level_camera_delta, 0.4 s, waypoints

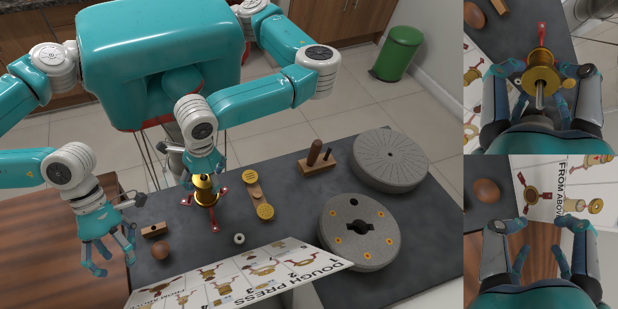R -233 601 180, 25 82 -51, -51 -34 -79, 58, tips 0 -36 123, 36 0 123, 0 36 123, -36 0 123. L -68 612 376, 0 100 0, -59 0 81, 65, tips 0 39 123, 39 0 123, 0 -39 123, -39 0 123. Base. Camera 769, 0 81 59, 100 0 0

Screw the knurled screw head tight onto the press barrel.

R500500500500500500499t500500500i500500500m500500500r500500500 L500500500500391501501t500500500i501500500m500500500r499500500 B500500500
